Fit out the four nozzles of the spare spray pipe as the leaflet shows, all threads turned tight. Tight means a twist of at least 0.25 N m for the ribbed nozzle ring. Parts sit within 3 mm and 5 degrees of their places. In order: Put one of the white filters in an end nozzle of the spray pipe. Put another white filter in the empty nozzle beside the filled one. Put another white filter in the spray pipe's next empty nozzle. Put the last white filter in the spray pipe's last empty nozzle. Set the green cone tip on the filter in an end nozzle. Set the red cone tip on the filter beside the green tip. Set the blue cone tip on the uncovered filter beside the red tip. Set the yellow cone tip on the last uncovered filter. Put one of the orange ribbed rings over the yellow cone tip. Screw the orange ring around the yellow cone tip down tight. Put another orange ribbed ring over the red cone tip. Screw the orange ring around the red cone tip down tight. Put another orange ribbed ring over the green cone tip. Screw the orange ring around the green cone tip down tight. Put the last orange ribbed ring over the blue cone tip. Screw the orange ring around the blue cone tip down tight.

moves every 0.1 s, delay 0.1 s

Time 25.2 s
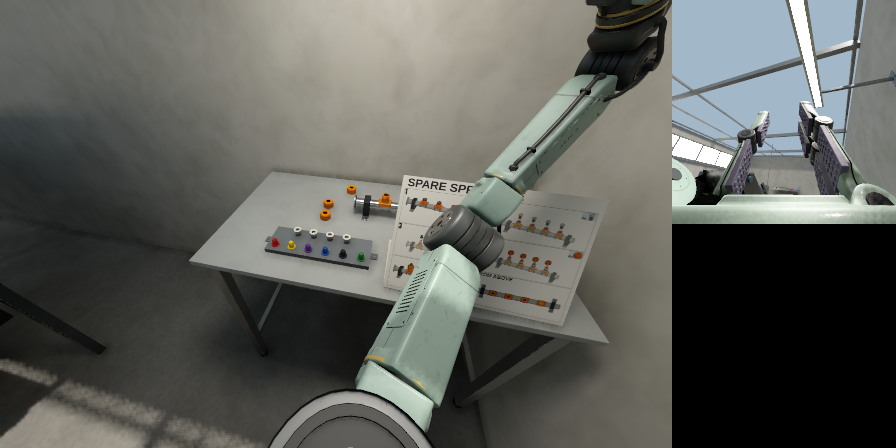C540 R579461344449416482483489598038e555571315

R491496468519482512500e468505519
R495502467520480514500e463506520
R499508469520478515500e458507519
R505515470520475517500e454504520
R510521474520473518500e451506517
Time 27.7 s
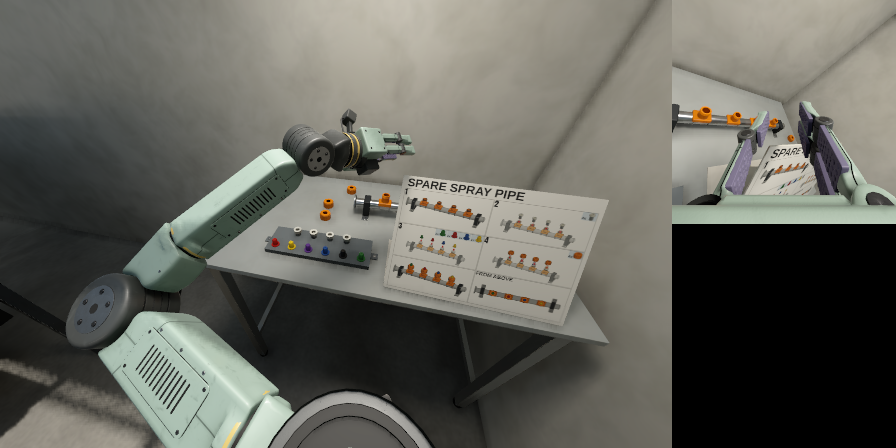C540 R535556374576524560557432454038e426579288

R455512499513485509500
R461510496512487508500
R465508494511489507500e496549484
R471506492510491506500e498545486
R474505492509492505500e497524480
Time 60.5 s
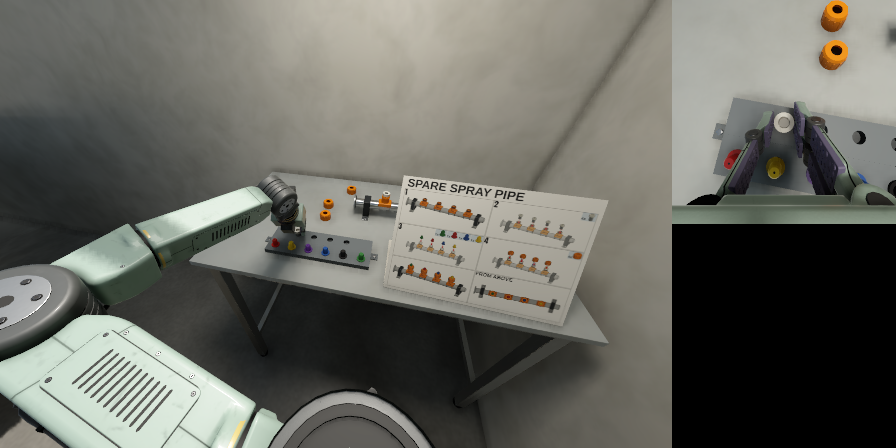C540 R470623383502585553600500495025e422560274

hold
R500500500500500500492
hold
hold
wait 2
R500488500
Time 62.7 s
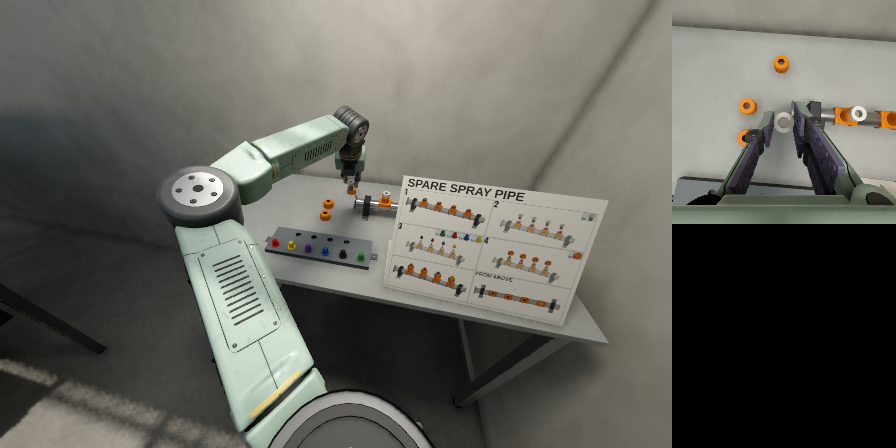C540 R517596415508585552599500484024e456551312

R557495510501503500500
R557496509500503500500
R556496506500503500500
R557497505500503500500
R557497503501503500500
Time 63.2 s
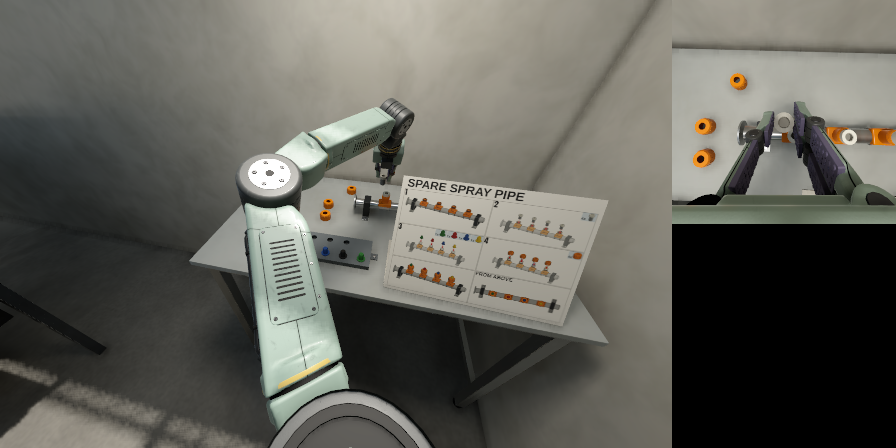C540 R546593420511585551598500479024e478551323

R558498501501503500500
R558498498501503500500
R557499496501503500500
R557499494501503499500
R556499491500503499500
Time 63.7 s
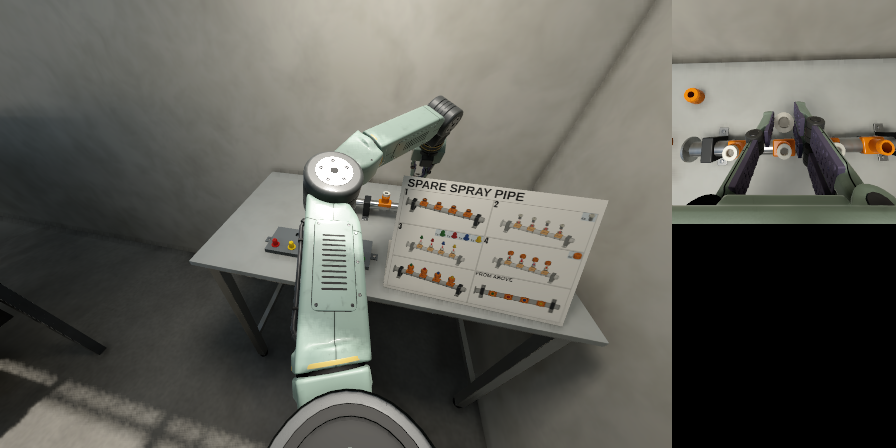C540 R575592420513585551597500474024e502552327

R555499488500503500500
R555499485500503500500
R554500481501502500500
R551500478501502500500
R542500479501503500500
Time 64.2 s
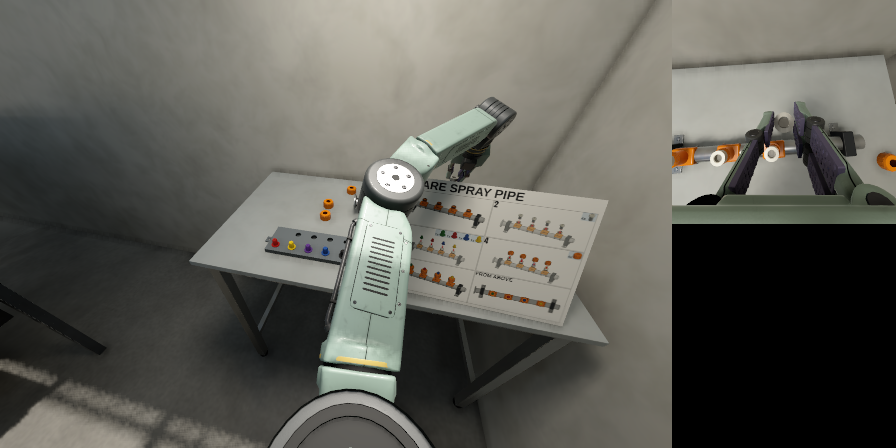C540 R604592413516585550595500469024e525555325

R533499482
R518500489
hold
hold
hold
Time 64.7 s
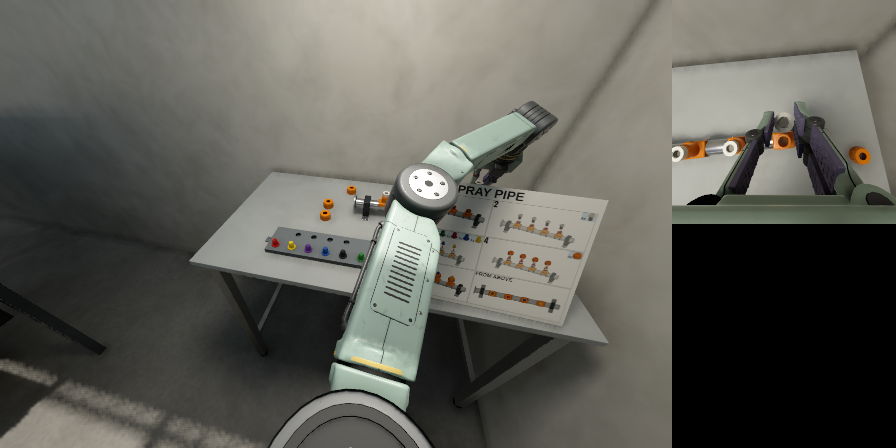C540 R618592405517585550594500467024e535555322

hold
hold
hold
R496504486
R492509474
R492513479
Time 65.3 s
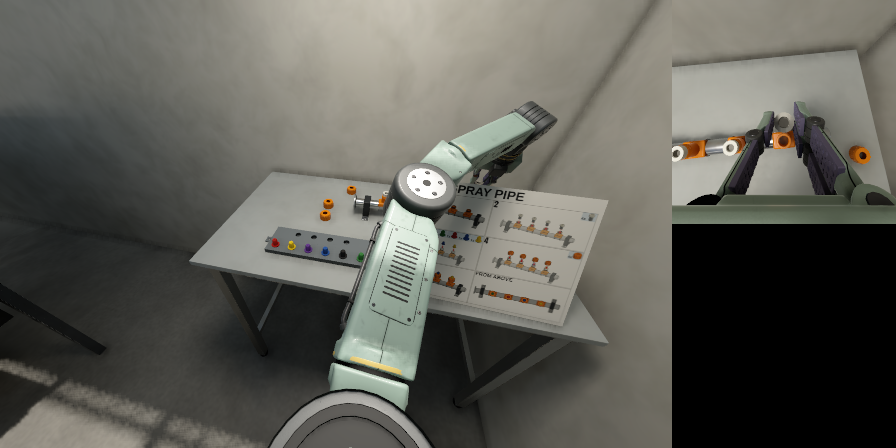C540 R617593403517585550594500467024e532554323

R496515492
R500518499
R500517500
R499515500
R500513500
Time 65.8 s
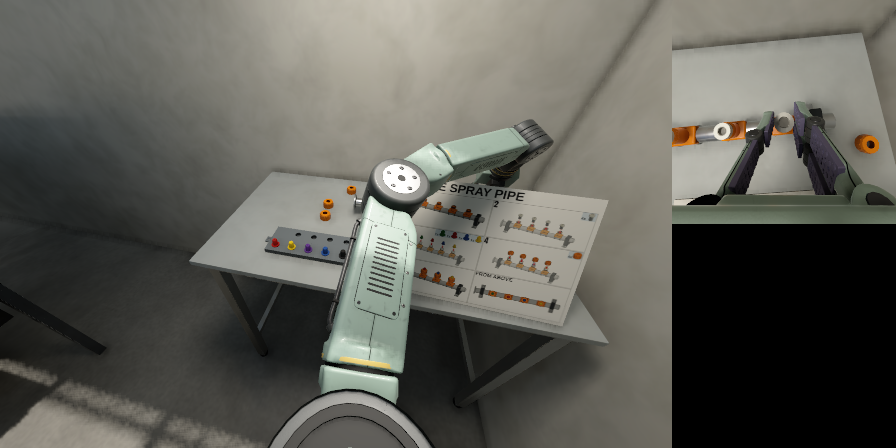C540 R615600398517585550594500467024e525555325

R500513500
R500512500
R500509500
R500506500
R500503500
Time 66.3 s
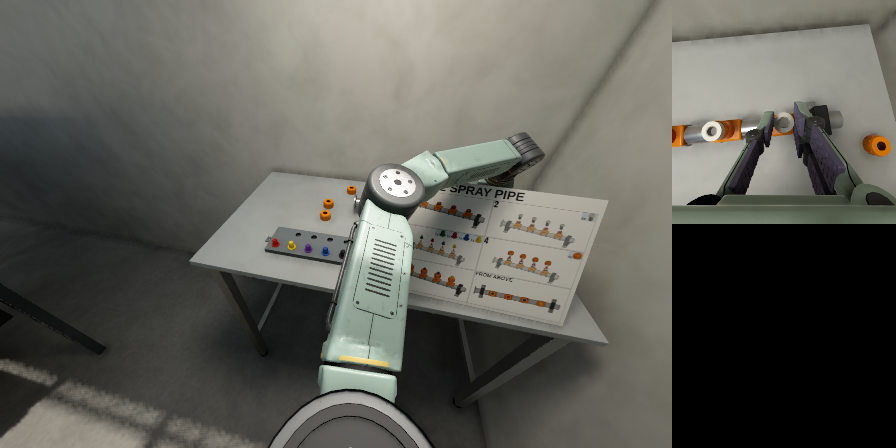C540 R615606398517585550594500467024e524557326

hold
hold
R500500500500500500511
hold
hold
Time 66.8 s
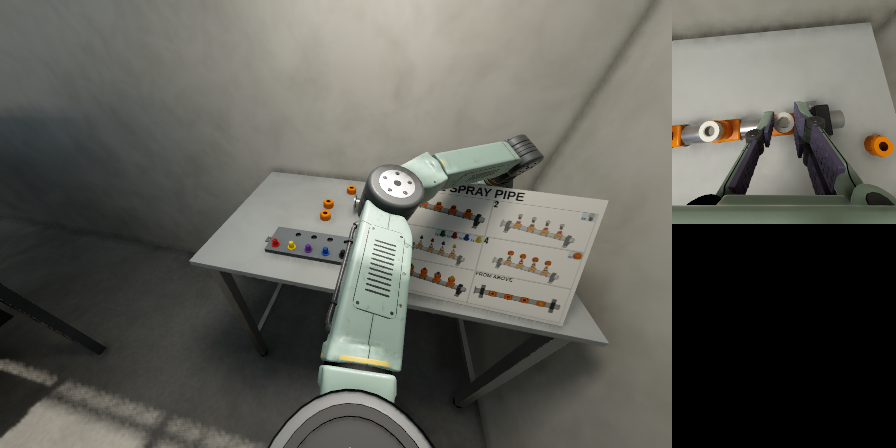C540 R615607398517585550594500467026e524558326

hold
R500498500500500500495
R499489501
R497479504
R488477516501501499500
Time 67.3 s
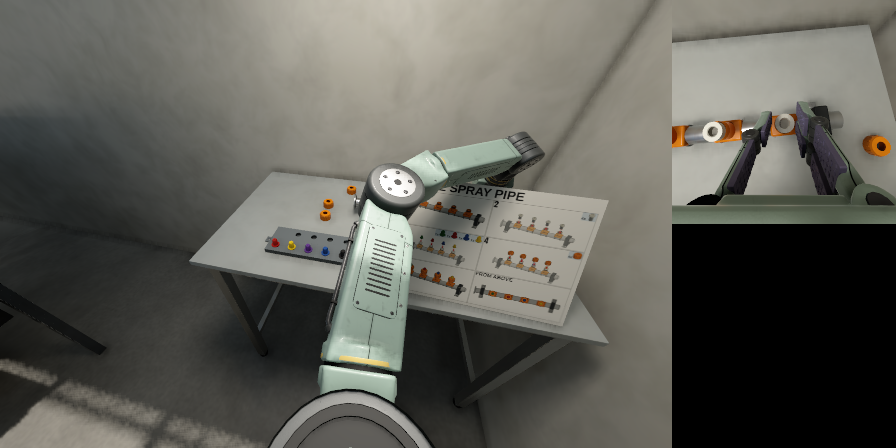C540 R615605398517585550594500467030e524557326

R477480529502501499500
R465484538502501499500
R459484537503501499500
R453486533504501499500
R450487528504501498500
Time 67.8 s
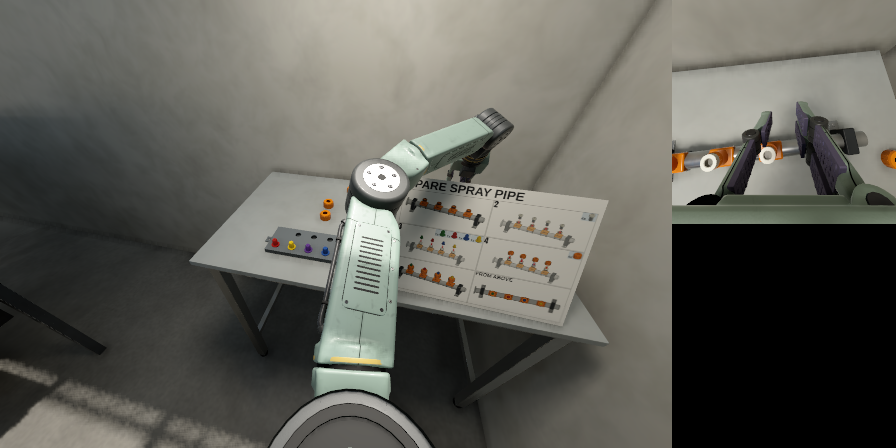C540 R600595414520582553594500465030e518555327

R446491521503501499500
R442493516503501499500
R442496507503501499500
R442499500503501499500
R441502492503501499500
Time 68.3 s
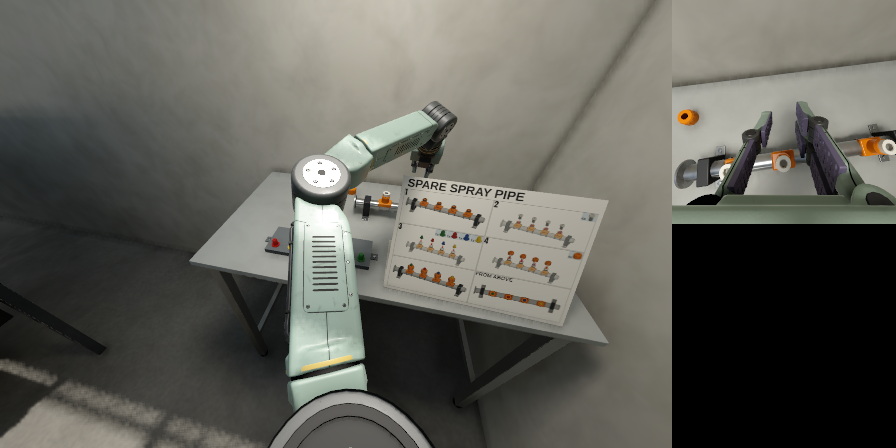C540 R571591422522579558593500464030e494553327

R444504486502501498500
R445507479502500498500
R449509474503501499500
R452512467503501499500
R456513462502501499500e446513469
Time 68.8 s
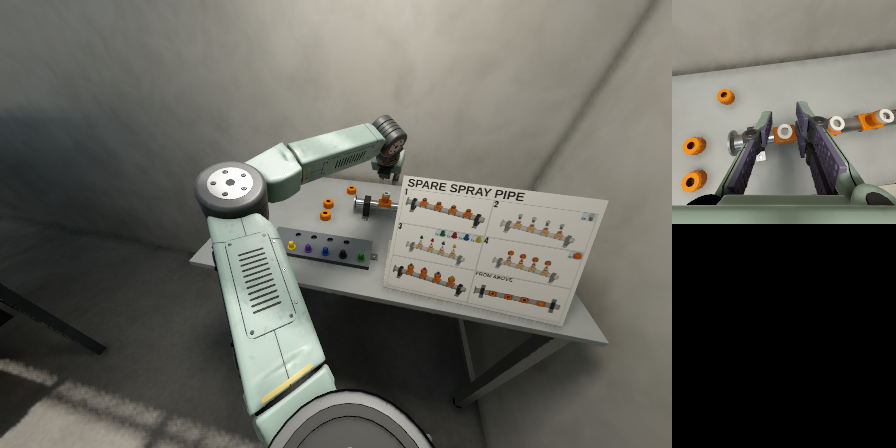C540 R543594412525574562593500462030e463552317

R461514458502501499500e449517467
R465516455502501499500
R472516452502501499500
R476517448502501499500
R481518447502501499500
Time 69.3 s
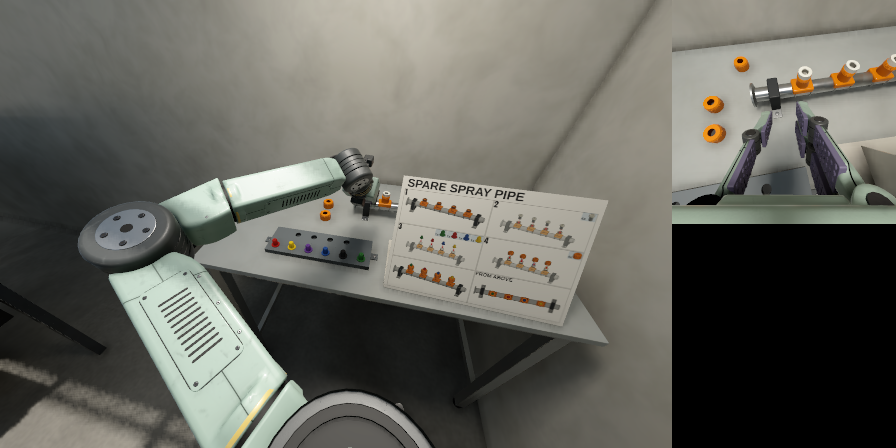C540 R525601390528571565592500461030e437557298

R485518446503501499500
R491518445503501498500
R494517446502501498500e479513463
R497515452501501499500e484510469
R500512464501501500500e490508479
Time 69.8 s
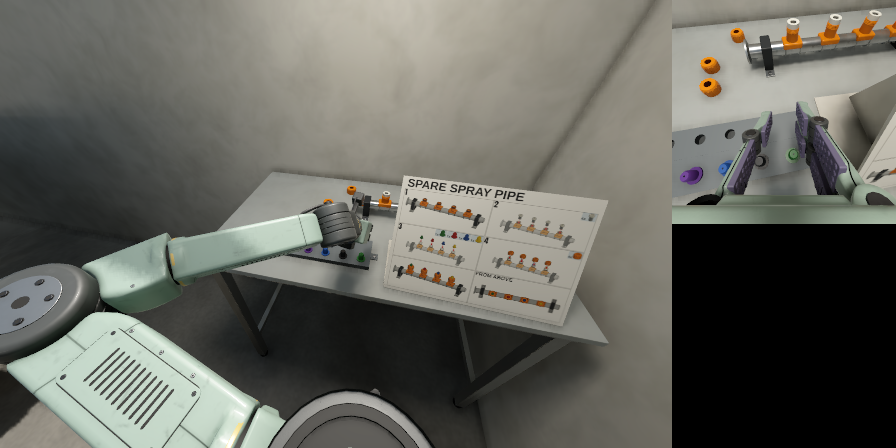C540 R519610362531566569591500459030e422563277

R501508479e496506490
Re499502497
hold
hold
hold
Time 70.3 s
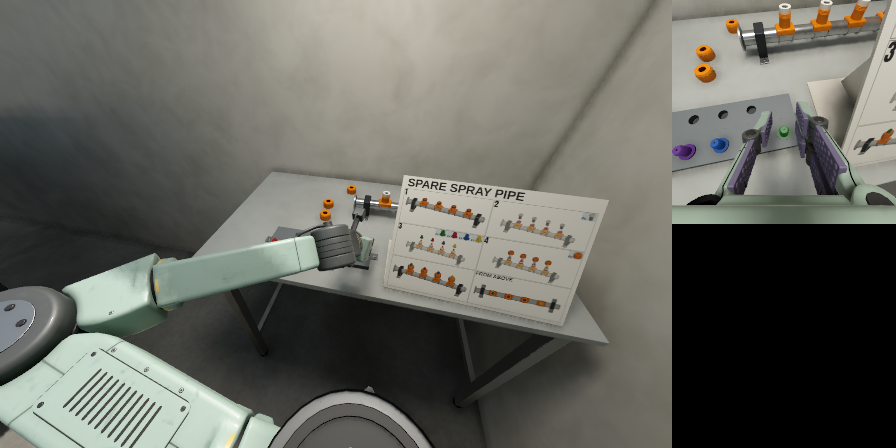C540 R519612354531566569591500459030e420565271

hold
hold
R501512502
R502523504
R502526503
R500520501e498514503
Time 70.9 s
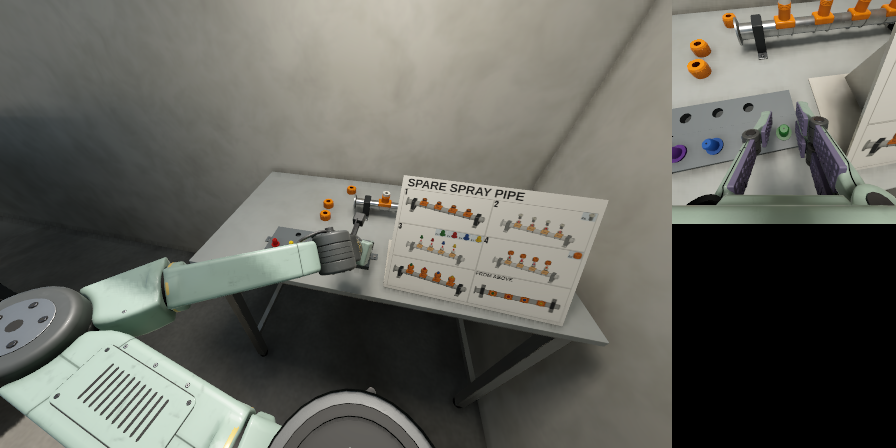C540 R519618355531566569591500459030e420569273

R500513499e500507502
R500509499
R500505500
hold
R500500500
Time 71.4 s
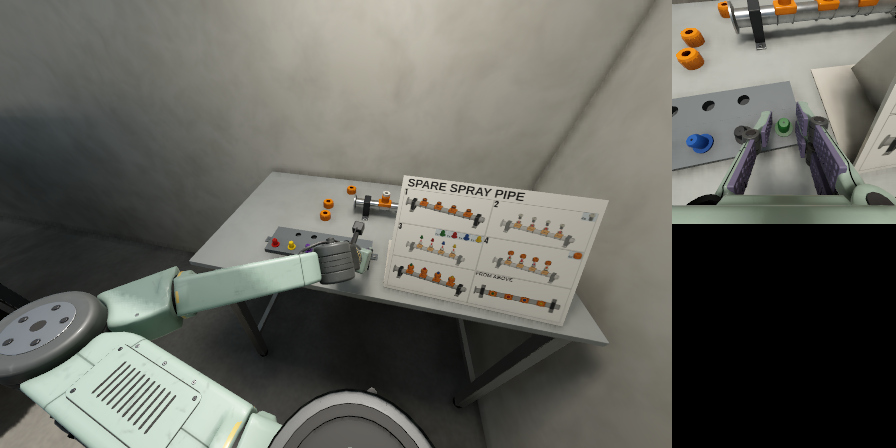C540 R519623355531566569591500459030e419573274

R500500500500500500482
hold
R500500500
hold
hold
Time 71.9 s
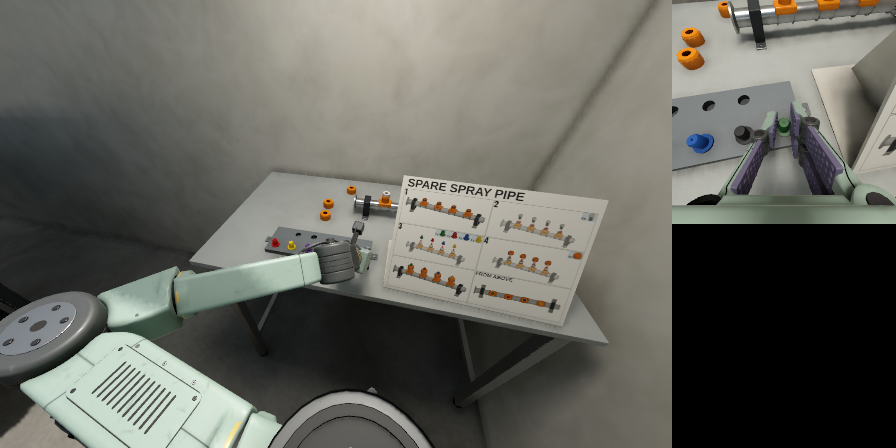C540 R519623355531566569591500459016e419574274

hold
R500500500500500500495
hold
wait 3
R500489500
R499477501
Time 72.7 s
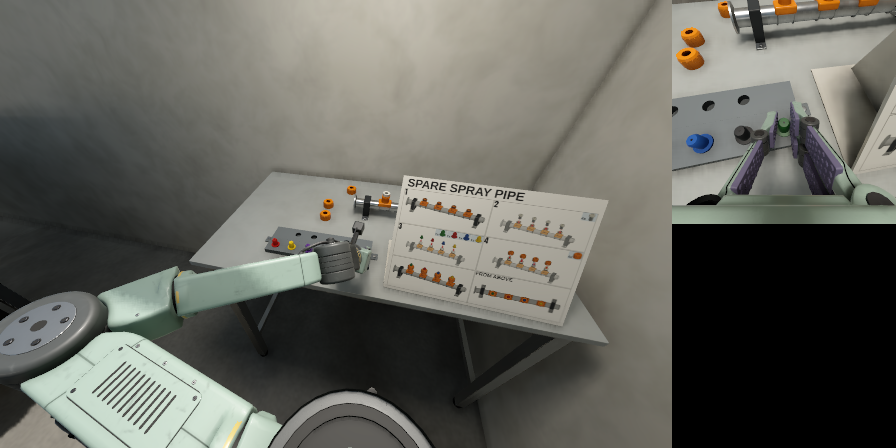C540 R519623355531566569591500459015e419574274

R495467507500501500500
R491462515500503500500e502470489
R491459526500504500500e503469493
R494461533500504499500e507475503
R500465540500504499500
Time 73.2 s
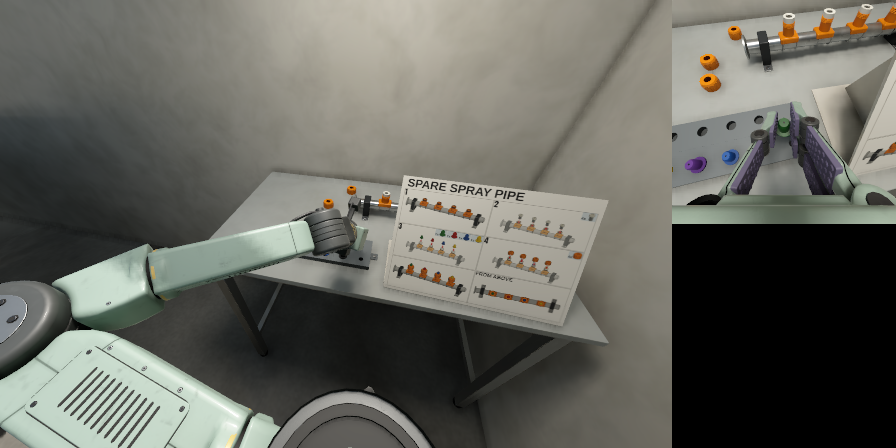C540 R517607361533566567590500456015e420561271

R505469544501505500500
R511475547501505500500
R514481548501504500500
R519486548501504500500
R523489547501504500500
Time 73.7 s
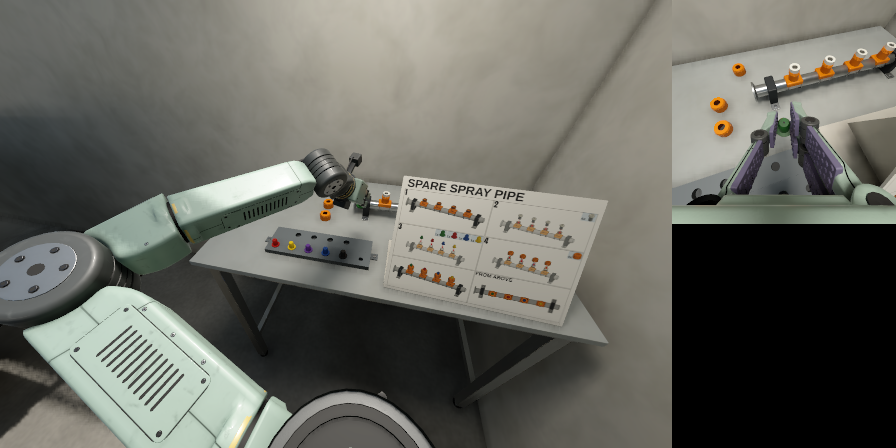C540 R520592384539566564586500448015e428556285

R528492547500504500500
R530495544500504500500
R535497540501504500500
R538499536501504500500
R538500528501503500500
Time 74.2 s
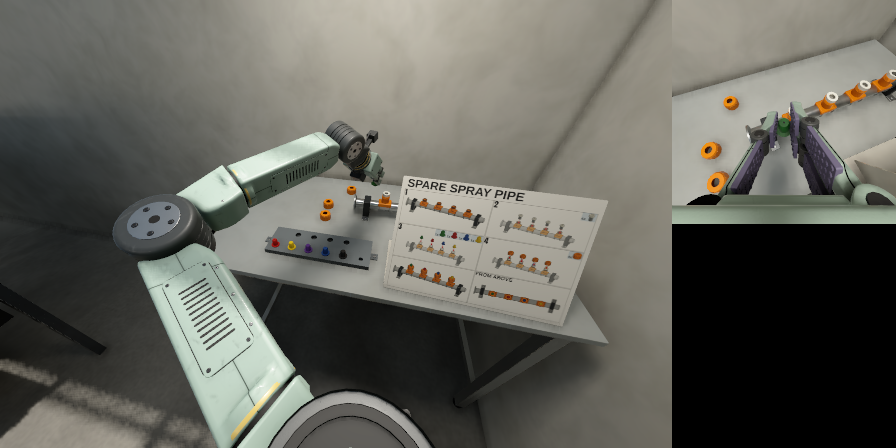C540 R535588407544566561581499441015e444558306

R531501519501502500500
R518501509501501500500
hold
hold
hold
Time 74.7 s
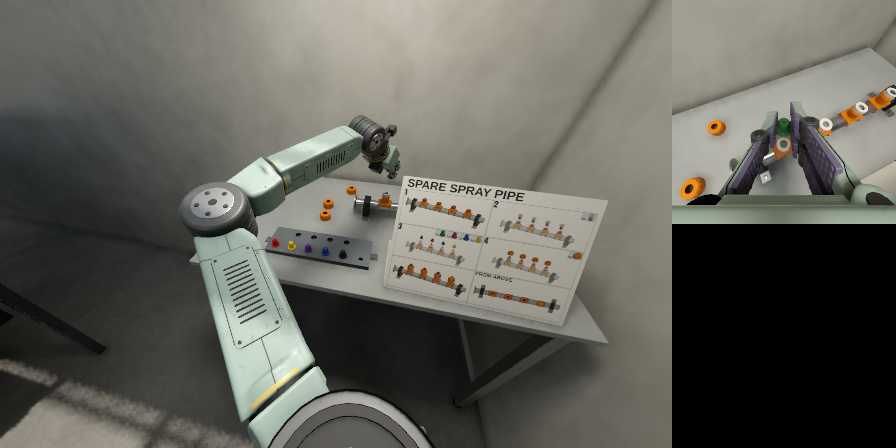C540 R547588416547565560579500438015e456559315

hold
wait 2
R497513496
R494526492
R495530493
R498524497
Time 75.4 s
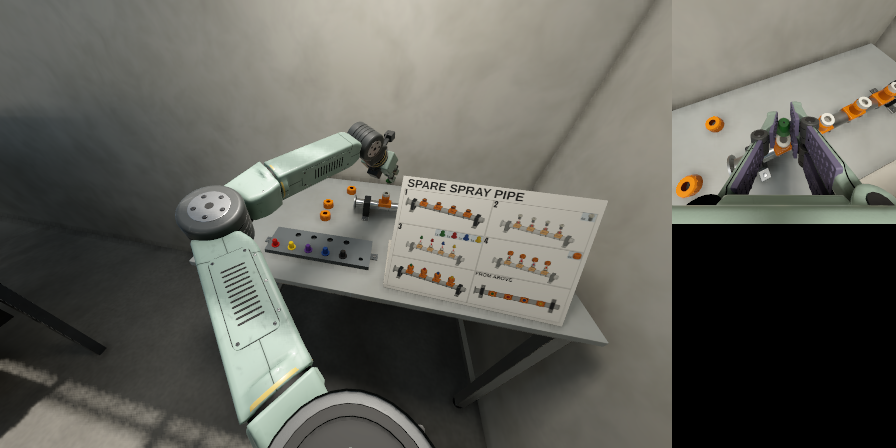C540 R546593414547565560579500439015e453561314

R500517500
R500513500
R500509500
R500507500
hold
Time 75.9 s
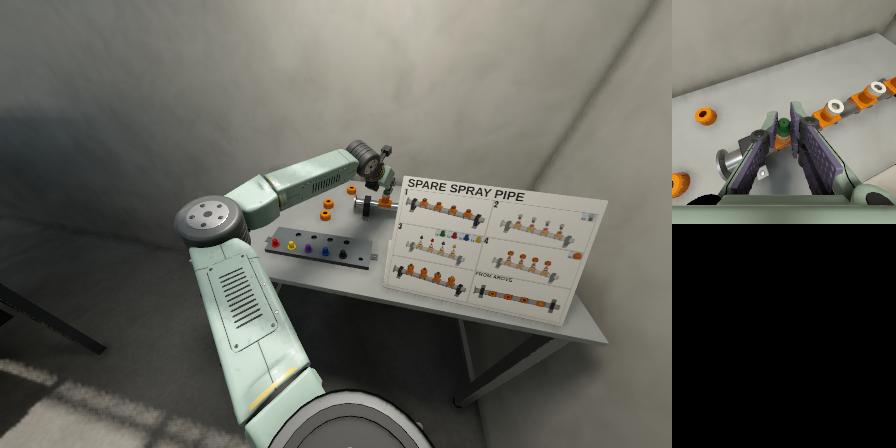C540 R546602413547565560579500438015e452565314

hold
hold
hold
R500501500500500500513
hold
hold
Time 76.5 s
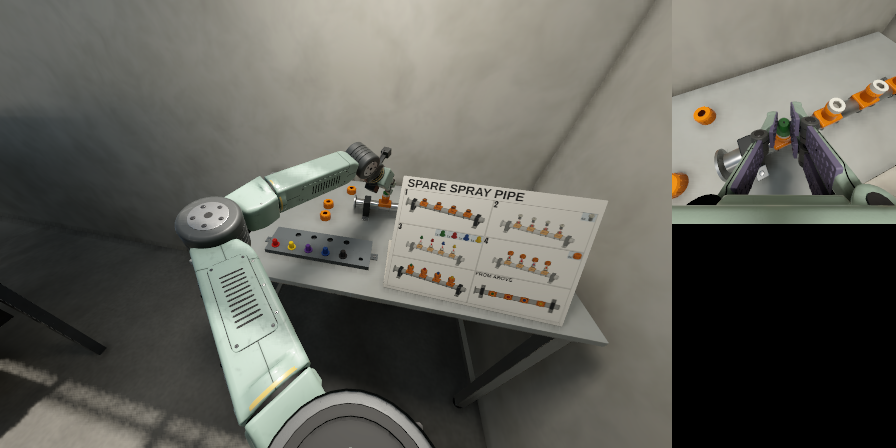C540 R546603413547565560579500438018e452566314

hold
hold
hold
R500493500
R499483499
R489479495500497500500
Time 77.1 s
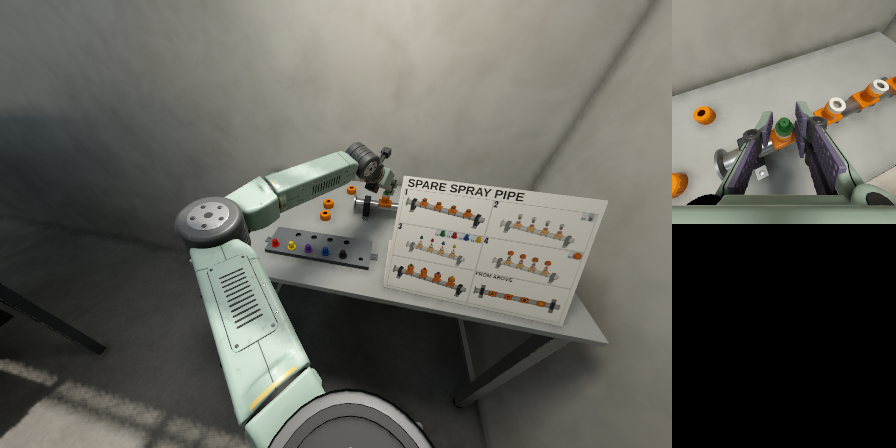C540 R546602413547565560579500438028e452565314

R472486487500493500500
R456496480500490500500
R450502476500489500500
R447505475500488500500
R448506475500488500500
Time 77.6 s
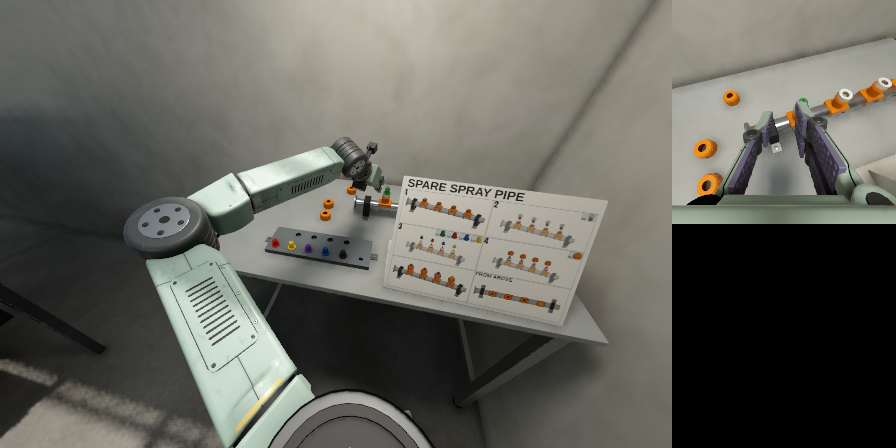C540 R530596406539565565586500449028e441559303

R447508475500488500500e472493459
R447508475500488500500
R446510474500487500500
R447510475500487500500
R448511475500488500500
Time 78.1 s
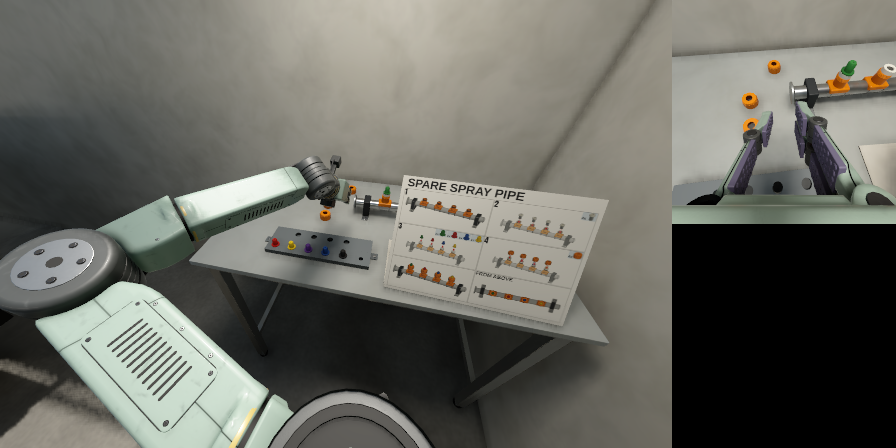C540 R503600393524564573595500469028e427557282

R447511475500488500500
R447511475500487500500e485504458
R447512475500487500500e488504458
R448513475500488500500e491506460
R448515475500488500500e492510460
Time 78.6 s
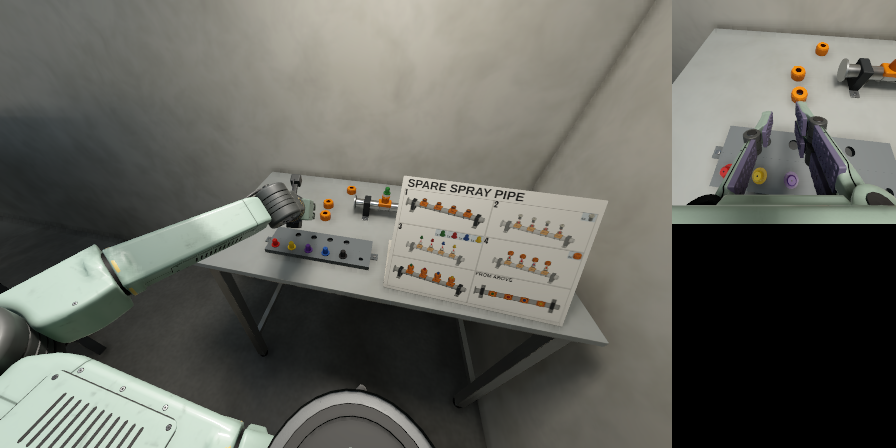C540 R476606380507564577600500491028e418560260

R452514477500488500500e494509464
R461512481500490500500
R475508488500494501500
R487505494
hold
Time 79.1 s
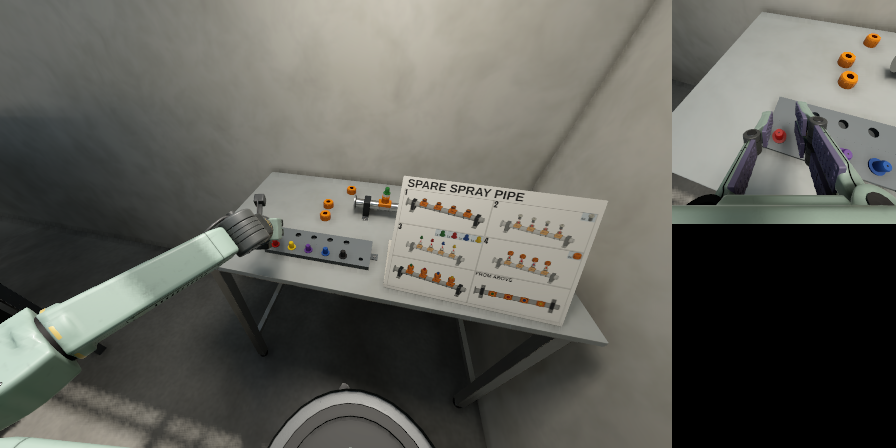C540 R454612370494563577600500508028e415565243

hold
hold
hold
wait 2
R499512502
R499523504
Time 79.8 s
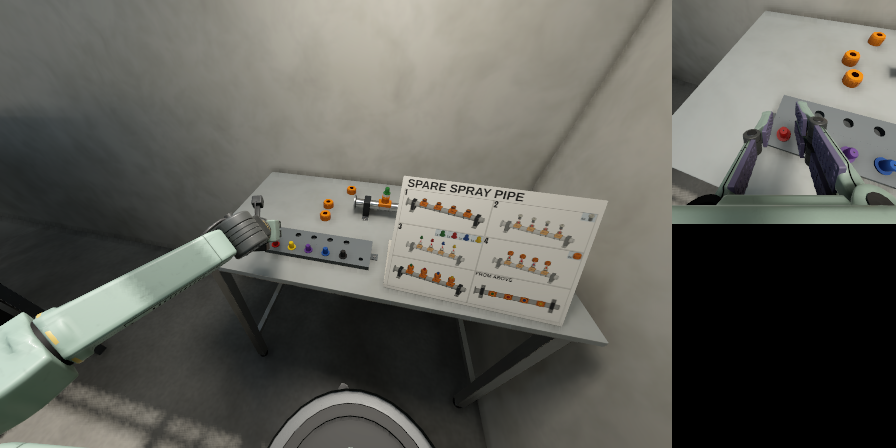C540 R453613370493563577600500509028e415565243

R500525504
R500519501
R500513499e500506502
R500509500
R500505500
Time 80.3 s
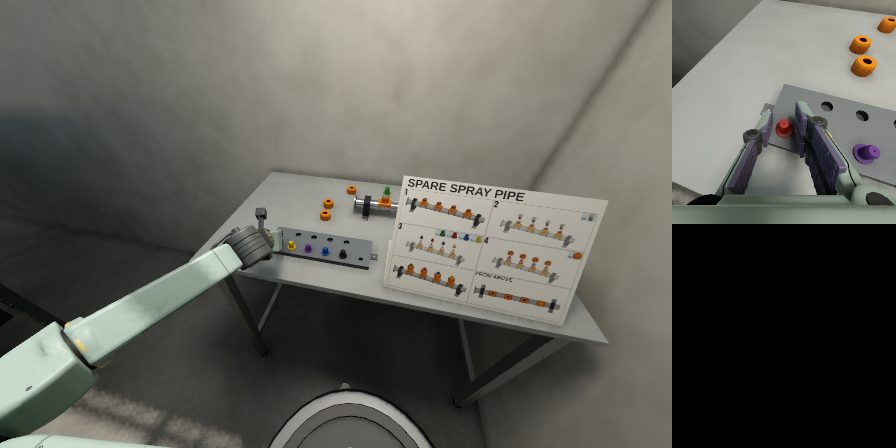C540 R453622371493563577600500509028e414572245

R500502500
hold
R500500500500500500484
hold
hold
hold
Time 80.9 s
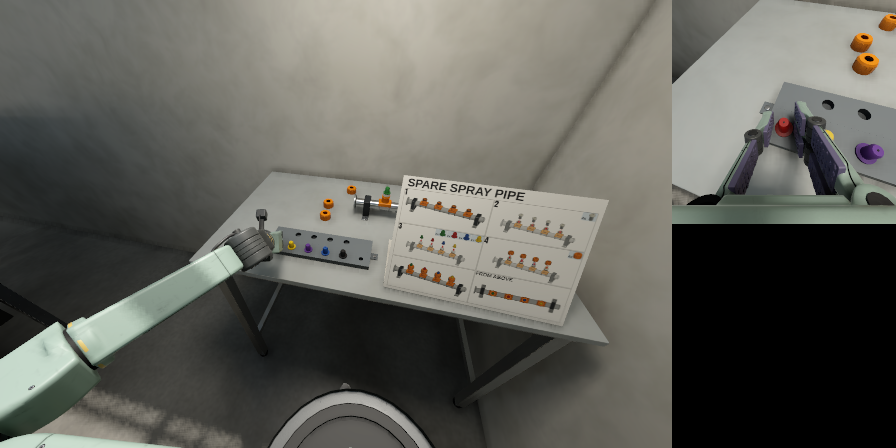C540 R453623371493563577600500509023e414572245

hold
R500500500500500500495
hold
hold
R500488500
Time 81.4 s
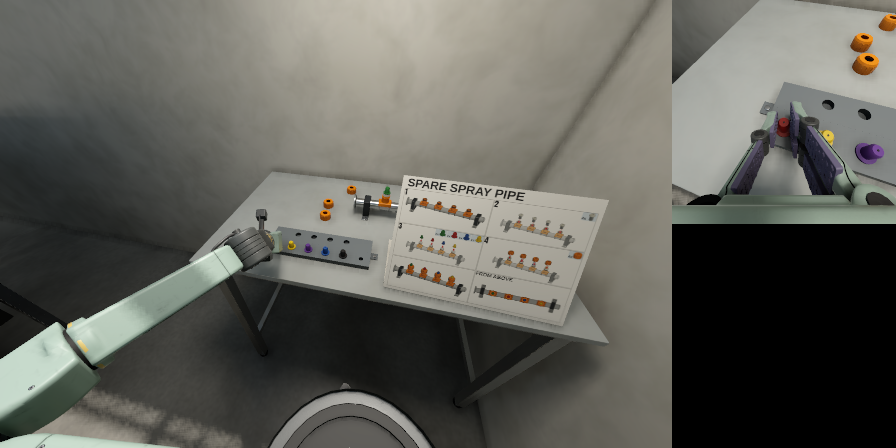C540 R453623371493563577600500509015e414572245

R501476502
R506467510500504500500
R512464519500509500500
R522464526500513500500
R531466528500514500500e509475528
